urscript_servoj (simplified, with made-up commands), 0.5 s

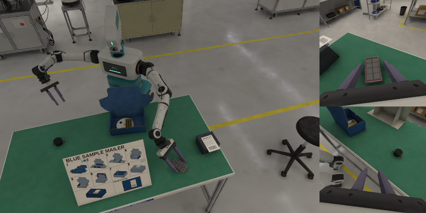R joints 98 66 -83 91 -62 78 -43, 514 -264 144, 19 54 -82, 94 -34 0, 40. L joints 97 49 -122 46 -116 65 88, 593 698 19, 15 70 -69, 98 -22 0, 82. Torso joints 255. Base. Camera 1193 831 1182, -63 -28 -72, -39 92 -1
right: servoj([1.7094, 1.1442, -1.4498, 1.5954, -1.0880, 1.3659, -0.7545])
right: rq_move(175)
left: servoj([1.6844, 0.8516, -2.1261, 0.8084, -2.0286, 1.1393, 1.5430])
left: rq_move(92)
set_torso([0.255])
set_base([0.000, 0.000, 0.0000])

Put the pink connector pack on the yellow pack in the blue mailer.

left: servoj([1.6854, 0.8514, -2.1260, 0.8084, -2.0285, 1.1401, 1.5420])
left: rq_move(171)
set_base([0.000, 0.000, -0.0002])
